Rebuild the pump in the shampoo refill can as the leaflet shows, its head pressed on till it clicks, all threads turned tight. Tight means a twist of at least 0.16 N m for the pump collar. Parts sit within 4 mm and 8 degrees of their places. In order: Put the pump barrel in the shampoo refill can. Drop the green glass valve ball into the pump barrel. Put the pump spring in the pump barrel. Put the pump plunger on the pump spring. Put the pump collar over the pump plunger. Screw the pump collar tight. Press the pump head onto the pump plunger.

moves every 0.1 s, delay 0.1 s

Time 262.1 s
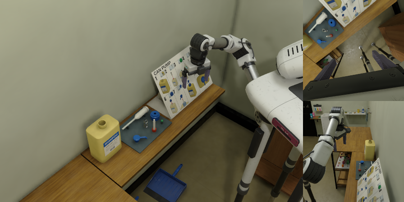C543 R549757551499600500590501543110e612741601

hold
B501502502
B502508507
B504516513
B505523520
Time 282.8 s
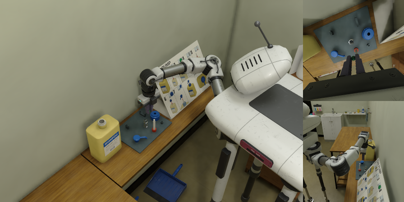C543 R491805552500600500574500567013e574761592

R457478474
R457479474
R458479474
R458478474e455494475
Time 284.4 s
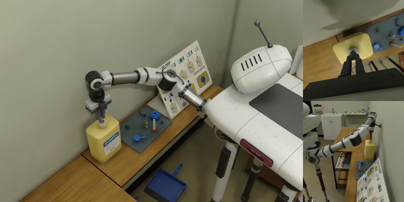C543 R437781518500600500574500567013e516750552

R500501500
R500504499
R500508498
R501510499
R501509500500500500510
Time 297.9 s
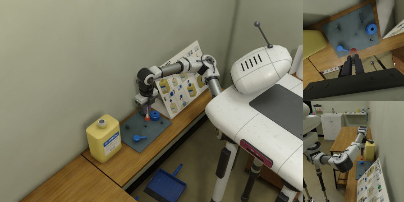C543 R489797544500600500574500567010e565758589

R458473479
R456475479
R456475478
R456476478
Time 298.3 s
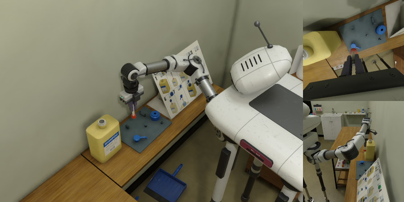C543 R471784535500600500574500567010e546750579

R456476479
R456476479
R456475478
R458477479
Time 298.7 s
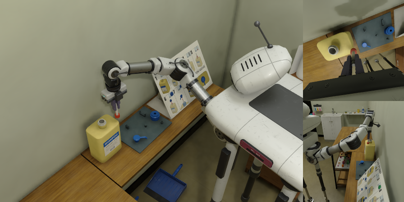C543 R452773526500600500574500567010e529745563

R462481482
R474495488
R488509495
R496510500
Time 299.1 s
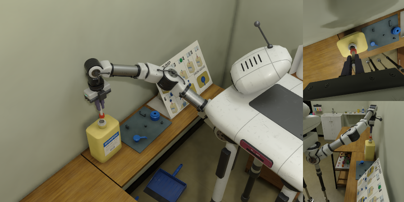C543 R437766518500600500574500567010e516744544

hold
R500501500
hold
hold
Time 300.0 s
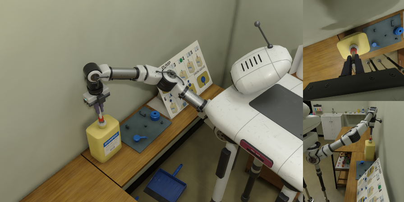C543 R437771518501600500574500567010e515746546

R500516500
R500518500
R499519501
R499516500
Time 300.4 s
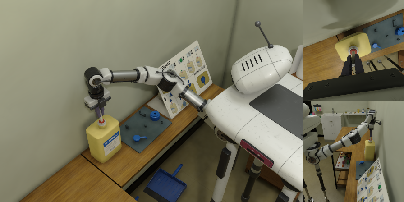C543 R437776518500600501574499567010e516748549

R500514500
R500515500
R499515501
R499514501
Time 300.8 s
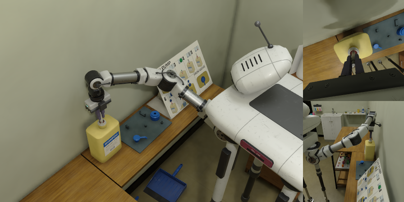C543 R437780518500600501574499567010e516750551

hold
hold
R499507500
R499503500500500499516
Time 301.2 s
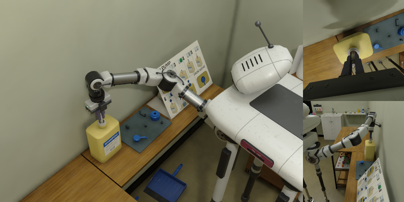C543 R437781518500600501574500567010e516750551

hold
R500502501
hold
hold
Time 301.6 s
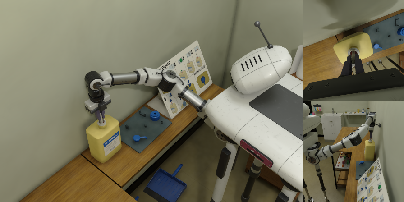C543 R437781518500600501574499567017e516750551

hold
hold
hold
R500488500
R501474501
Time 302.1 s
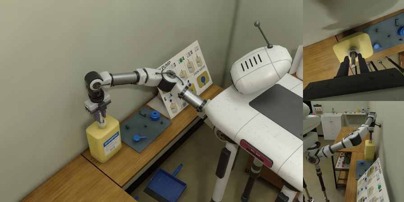C543 R437781518501600501574499567026e516750551

R504460503
R509452507
R517451515
R524456521500503500510e520474504
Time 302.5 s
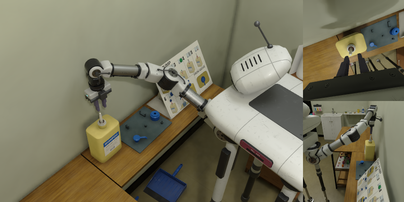C543 R439763520500600500574499567026e517744546

R530468527500519500500
R527482524500527501500
R515495513500517500500
R504500503
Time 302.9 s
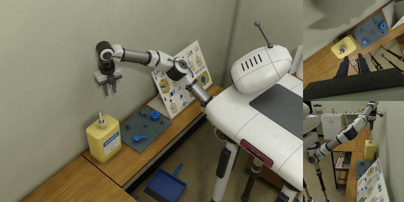C543 R451751530499600500589500546036e527735552

hold
hold
hold
hold
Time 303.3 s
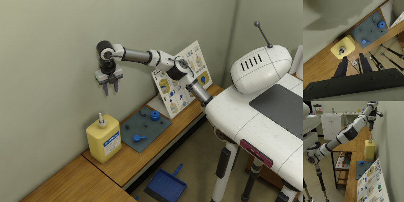C543 R451752530500600500589500545036e528734553

hold
R506508505500505500503
R512518510500510501507
R519528517499515501500
R523535520499518500511
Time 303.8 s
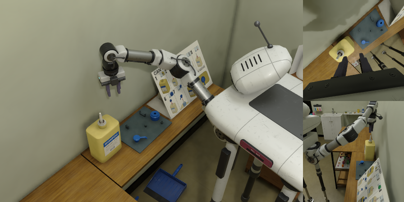C543 R454757533500600500593500536037e531735557

R526538522500521500500
R527539522500522500505e532513533
R527540522500522500500e528524534
R527540523499521500505e528525531
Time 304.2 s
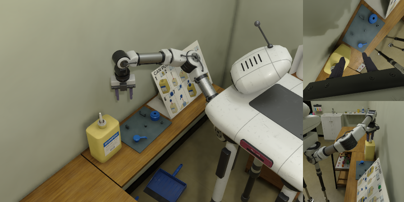C543 R465773542499600500600501506052e545740572

R527540523500521500500
R527539523500522500504
R527540522500522499500
R527540522500522499505
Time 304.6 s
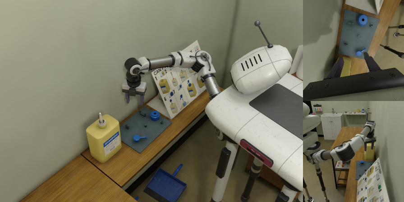C543 R477791552499600500596501474061e558748584

R527540523500522500500
R527539523500521500504
R527540523500520500500
R525539522500518500500
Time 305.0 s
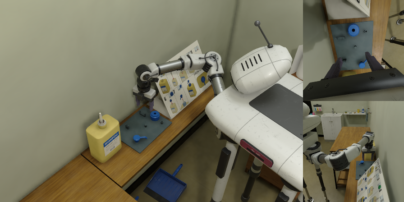C543 R489808562500600500583500444070e573754590

R522537522500511500500
R519534520
R513528515
R508520509
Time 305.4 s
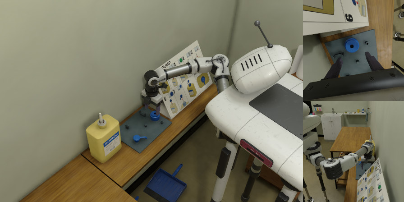C543 R497822570500600500575500433070e585760593

R503510504
R501503501
R500500500
hold
R500501501
R503507504
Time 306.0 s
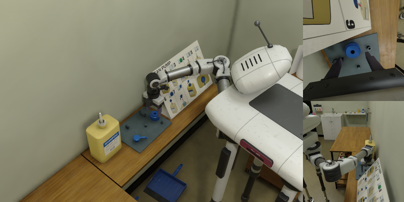C543 R499828573500600500575500434070e587763593

R505513506
R504516505
R502518502
R500517500
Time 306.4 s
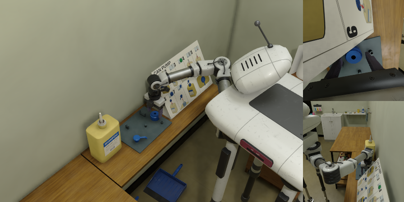C543 R501833575500600500575500434070e588765594

R500515499
R500509500
hold
hold
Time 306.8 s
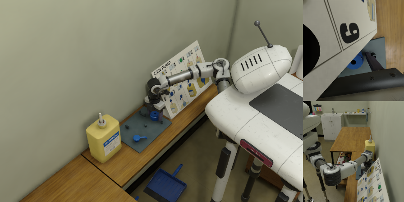C543 R501838575500600500575500434070e588768595

R500500500500500500477
hold
hold
hold
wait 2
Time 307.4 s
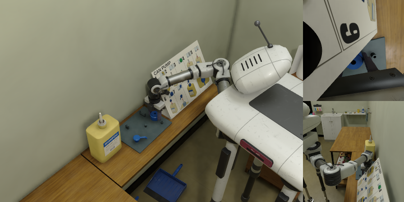C543 R501838575500600500575500434053e588768595

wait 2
R500489500
R499476498
R495464494
R490458490
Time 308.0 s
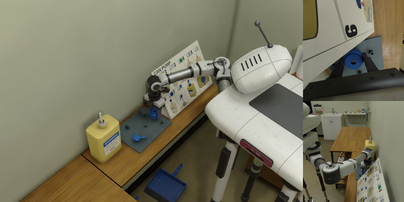C543 R500832574500600500575500434053e588766594

R487462487500497500500
R486470486500492500500
R483474485500480500500
R480473483500469500500
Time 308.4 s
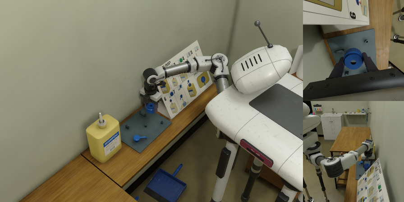C543 R495816569499600500581500441053e583758592

R475469479499462500500
R472466476499459500500
R471464475500459500500
R470464475500459500500
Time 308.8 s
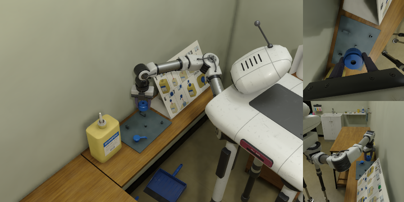C543 R485805560500600499599500486053e570756590

R470464474500458500500
R470464474500458500500
R470464475500459500500
R470464475500459500500
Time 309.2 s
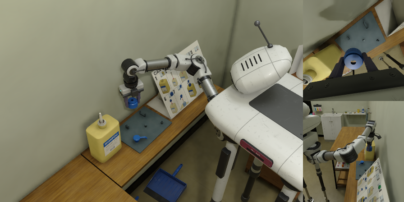C543 R471787548500600499585500553053e553753584

R471464475500458500500
R471466475500457500500
R474472477500459500500
R476479479500465501500
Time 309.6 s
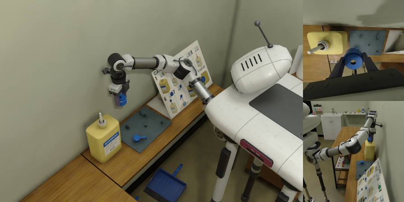C543 R458772537500600499538500593053e536750572

R474485477500479501500
R471490474
R469496472501498500500
R470502473
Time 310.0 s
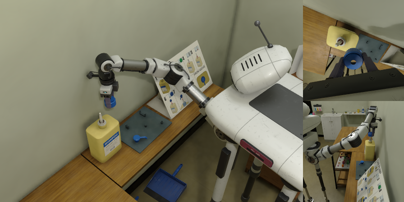C543 R447766527500600499512501599053e524747559

R475504477
R481504483
R490502491
hold
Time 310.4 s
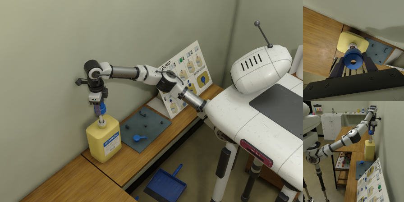C543 R438767519500600500512500599053e514747546

hold
hold
hold
R500508499
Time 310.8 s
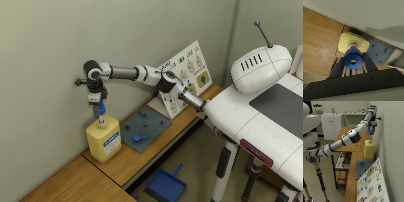C543 R437767518500600500512500599053e514747545

R500516499
R500523500
R500524501
R500521500
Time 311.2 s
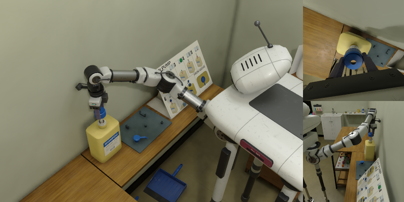C543 R437774518500600500512500599053e514750548

R500516500
R500509500
hold
hold
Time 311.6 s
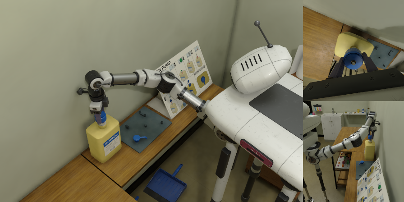C543 R437780518500600500512500599053e514753551

hold
R501503500501500500500
R501507500
R501511500
R500513500
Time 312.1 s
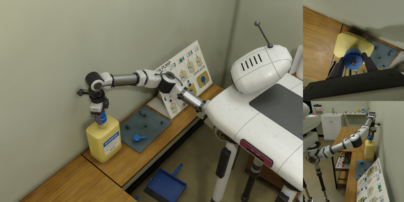C543 R437782518500600501512499599053e514754552

R500512500
R500510500
R500508500
R500506500
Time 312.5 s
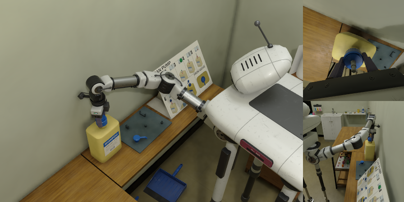C543 R437787518500600501512499599053e515756554

R499503501
R498502501
hold
R499502500
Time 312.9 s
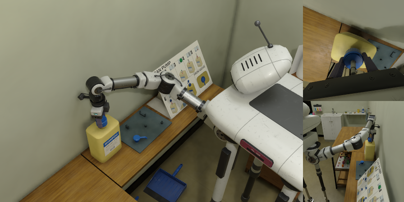C543 R437788518500600501512499599053e515757554

hold
R499502500500500501500
hold
hold
hold
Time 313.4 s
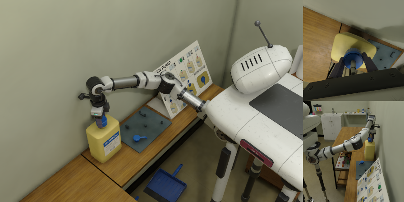C543 R437788518500600501512499599053e515757554

R500500500
R500500501
R500500502
R499500501
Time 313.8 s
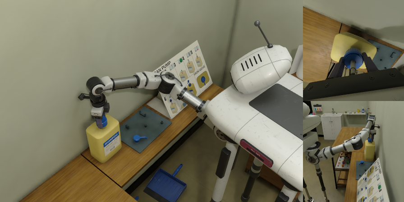C543 R437788518500600501512499599053e515757555

R499500499
hold
R500500498
R501500499
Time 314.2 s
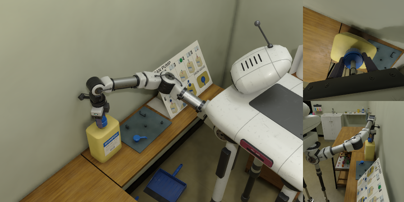C543 R437788518500600501512499599053e515757555

R501500500
hold
R499501501
R499502501
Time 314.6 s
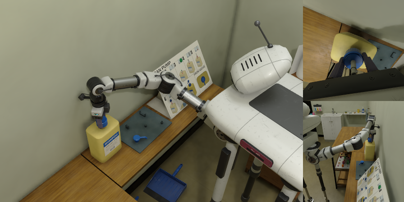C543 R437788518499600501512499599053e515757555

R499503500500503500500
R499502500500521501500
R499502500501541501500
R499501500501550501500
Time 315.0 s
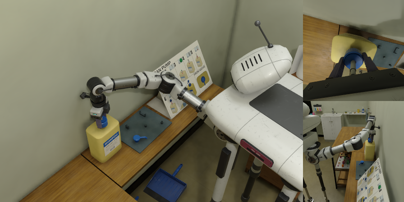C543 R437789518499600501532500595053e515757555

R499501500501552501500
R499501501501553501500
R499501501501552501500
R499501501501552501500
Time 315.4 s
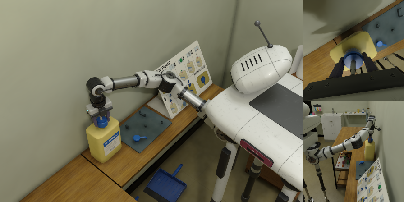C543 R437789518500600501589500546053e516755555

R499501501501550502500
R499501501501538501500
R499501501501525501500
R499501501500518502500
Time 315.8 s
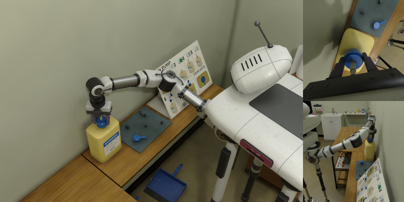C543 R437789518501600501599500485053e516753554

R499501501500517502500
R499501501501517501500
R499501501501519501500
R499501501501531502500
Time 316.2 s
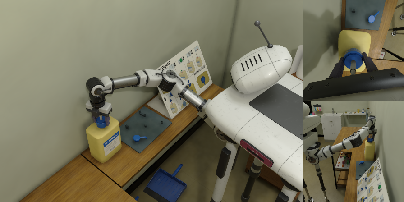C543 R437789518501600501591500459053e516752554

R499501501501541502510
R500501501501529502509
R500501501501511502500
hold
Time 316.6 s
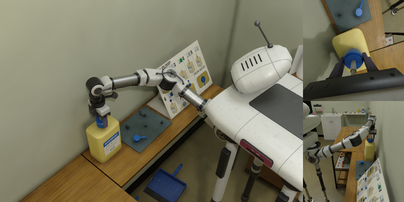C543 R437789518501600500566500425053e517751554

hold
hold
hold
hold
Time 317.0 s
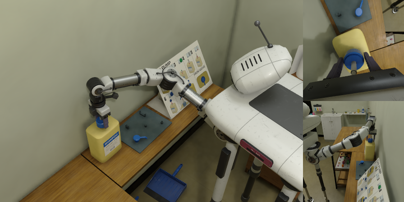C543 R437790518500600501565501424062e517751554

R500499499501496500500
R500500499500479499500
R500500499500460499500
R499500500500452499500
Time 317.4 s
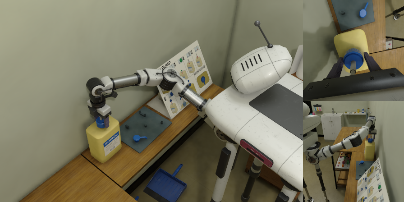C543 R437790518500600501580501440062e517751554

R500500501500450499500
R500501500499450499500
R500501500500450499500
R500500500500450499500
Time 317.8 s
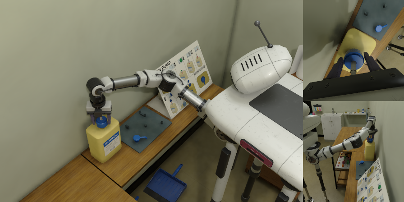C543 R437790518499600501600500509062e516754555

R500500500500449499500
R500500500500449499500
R500500500500450499500
R500500500500450498500
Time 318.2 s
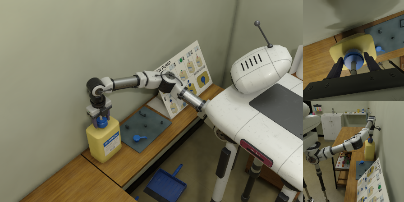C543 R437790518499600501566500575062e515756555

R500500500500450498500
R500500499500450499500
R500500500500453499500
R500500500500470499500
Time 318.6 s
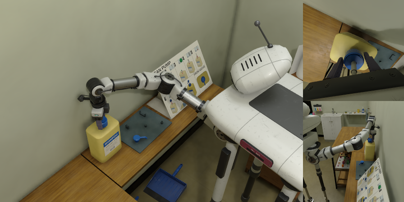C543 R437790518499600502499498600062e515758555

hold
hold
R500500500500500500485
hold
hold
